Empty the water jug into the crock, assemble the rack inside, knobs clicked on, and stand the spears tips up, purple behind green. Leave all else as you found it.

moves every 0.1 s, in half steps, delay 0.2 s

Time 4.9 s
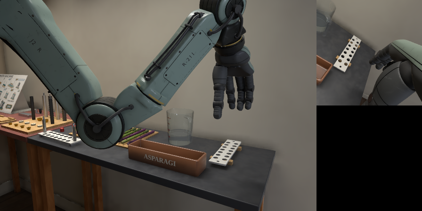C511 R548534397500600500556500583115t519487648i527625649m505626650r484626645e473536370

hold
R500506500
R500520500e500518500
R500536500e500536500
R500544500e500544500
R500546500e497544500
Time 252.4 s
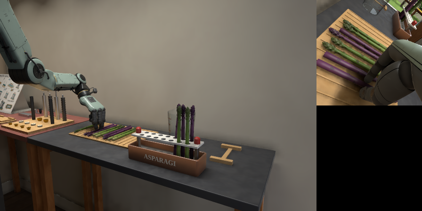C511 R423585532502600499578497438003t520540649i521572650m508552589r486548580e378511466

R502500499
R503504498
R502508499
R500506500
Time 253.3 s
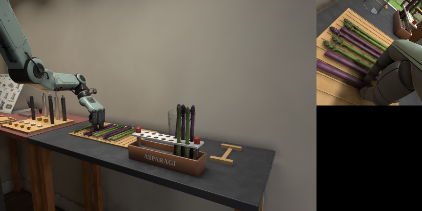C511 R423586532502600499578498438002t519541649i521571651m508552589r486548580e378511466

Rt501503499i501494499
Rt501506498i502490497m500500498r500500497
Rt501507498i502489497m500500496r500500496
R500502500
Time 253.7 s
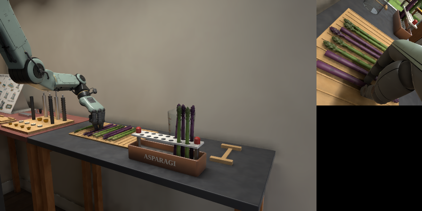C511 R423586532502600499578497438000t519544649i521570651m508552589r486548580e378511466

R498498501m500500496r500500496
R497492502i501491497m500500496
R494488505m500500496r500500497
R488490507m500500496r500501497
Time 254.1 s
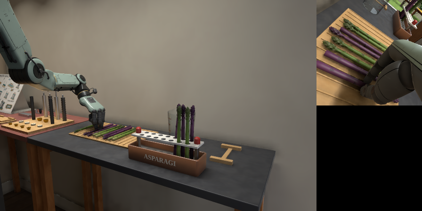C511 R423585532502600499578497438000t519544649i522569651m508552584r486548575e378512466

R484498509
R489510506m500501497r500501497
R497516502t501505498i501494498r500501499
R500512500t500502499i500498499m500500501r500500501
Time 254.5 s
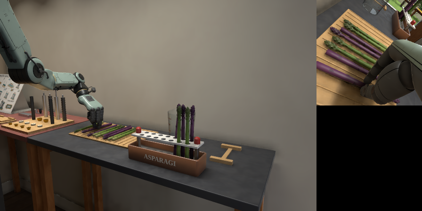C511 R420584534502600499578497438000t519544649i522568651m508552580r486549571e377511467

Rt500499500i500501500
hold
Rt501499500
Rt501499500i500501500
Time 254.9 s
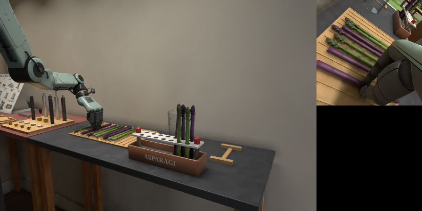C511 R420585534502600499578497438000t519543649i521569651m508553580r486550572e377511468

Rt501497500i500502499
Ri500502500
Rt501501500i500497499m500500509r500499508
Rt501505499i501492498m500500507r500499506
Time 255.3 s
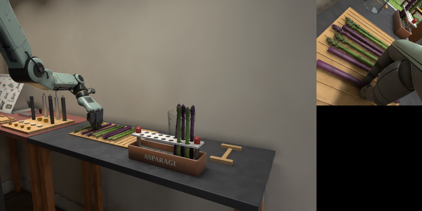C511 R420586534502600499578497438001t519542648i522571650m508553580r486550572e377511468

Rt501507499i501491498m500500501r500500501
Rm500500496r500500496
hold
Ri501494498m500500496r500501497
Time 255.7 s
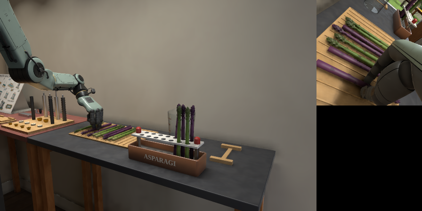C511 R420586534502600499579498438000t519543649i522569650m508553585r486549576e377511468

Rr500501497
Rm500500496r500501497
R500500497
R500494497m500501498r500501498
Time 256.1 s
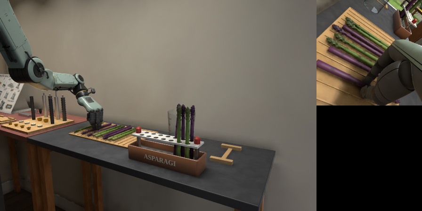C511 R420586534502600499578498438000t519543649i522569650m508553581r486550572e377511468

R500484500
R500476500
R500474500
R500474500
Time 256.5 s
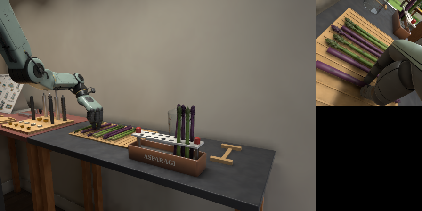C511 R420583534502600499578497438000t519543649i522569650m508554578r486551569e377511467

R500484500
hold
hold
hold
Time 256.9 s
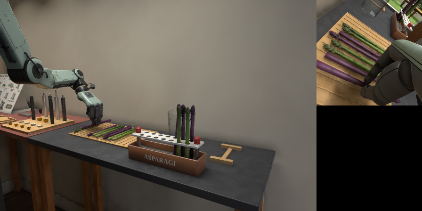C511 R420579534502600499578497438000t519543649i522569650m508554578r486551569e377512466

R503490498496496495500
R506480495494492492500
R510474490490488487500
R517474482487484482500
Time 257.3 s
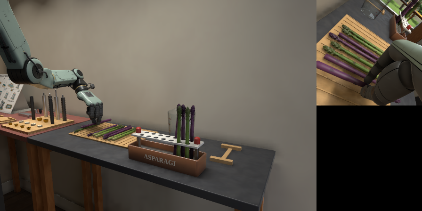C511 R421577533505600497580494440000t519543649i522569650m508554578r486551569e376512466

R526474475482482479500
R533474470479480476500
R538476464479480476500
R542480459479480476500
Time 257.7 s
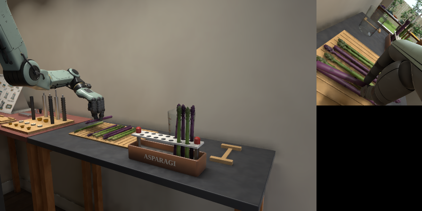C511 R427571528521597486585474454000t519543649i522569650m508554578r486551569e375514461

R544484459481478474500t502507498
R546486455481478474500
R550486453479480476500
R550488453479480476500
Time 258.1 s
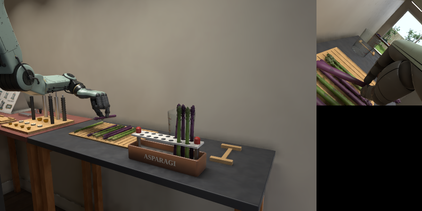C511 R438566518541588477584453473000t519543649i522569650m508554578r486551569e374518451

R548488451481478474500
R552490449481478474500
R552490449479478476500
R550488447478478474500
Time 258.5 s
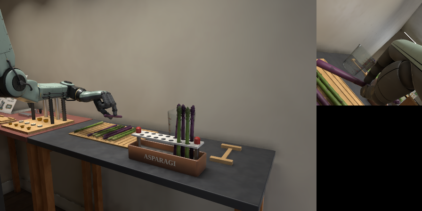C511 R450563507560575472577436495000t519543649i522569650m508554578r486551569e373521438

R552488446480480473500
R552490446479480476500
R550488447479478476500
R550488447479478476500
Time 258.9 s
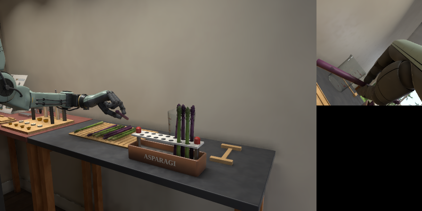C511 R462559496576558471564425518000t519543649i522569650m508554578r486551569e371523425

R549488446479478476500
R549486446478478477500
R544486449479480478500t500507498
R541484452480482480500
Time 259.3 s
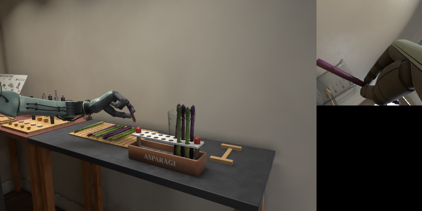C511 R474555484589539476546420540000t519543649i522569650m508554578r486551569e366523415

R536486455481484482500
R533486460482486483500
R531486464482486486500
R529484468483488488500
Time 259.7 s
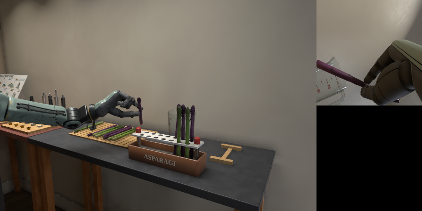C511 R482551475596523483529423556000t519544649i522569650m508554578r486551569e360522412

R526484468484490489500
R524484469484490489500
R524484472484490489500
R524482472484490489500
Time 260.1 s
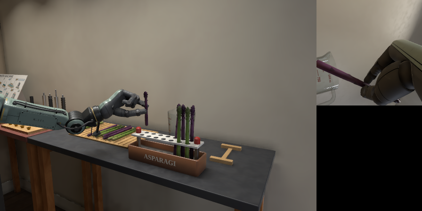C511 R488547468599513489517429568000t519544649i522569650m508554578r486551569e358522414

R524482472483490490500
R524482472482490493500
R523482470482490493500
R524480469481490492500
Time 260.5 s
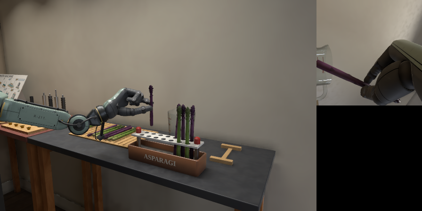C511 R494543462600506496507437578000t519544649i522569650m508554578r486551569e358523417

R524482469481490492500
R526482468481488494500
R526482465478486494500
R527482460475484494500
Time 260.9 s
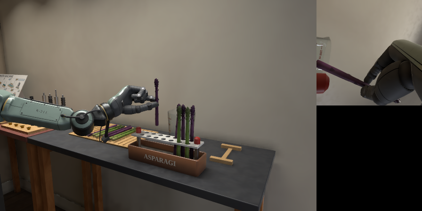C511 R499539456600500504496449586000t519544649i522569650m508554578r486551569e362523419

R528486457471484494500
R526492458469482496500
R524498462470482497500
R518504471474484499500
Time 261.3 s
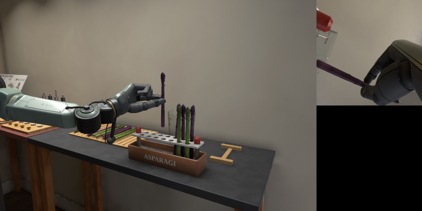C511 R505536447598497518482469593000t519544649i522569650m508554578r486551569e371523419

R513508480479488498500
R508510487484492499500
R504506492491496502500
R502502496
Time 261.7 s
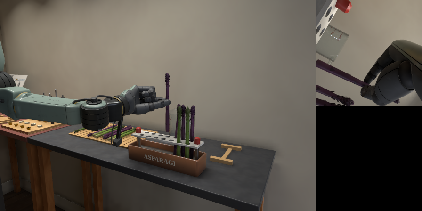C511 R508538443596499528473485595000t519544649i522569650m508554578r486551569e379522417

R500500500500500500500
hold
hold
hold
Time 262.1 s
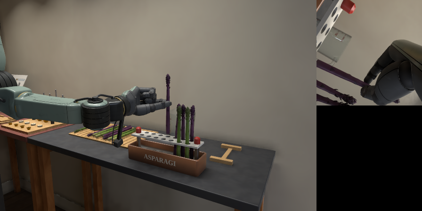C511 R508538442596500528472486595000t519544649i522569650m508554578r486551569e380522417

hold
R501498502
hold
R500498500
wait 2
R499504498
R500508497
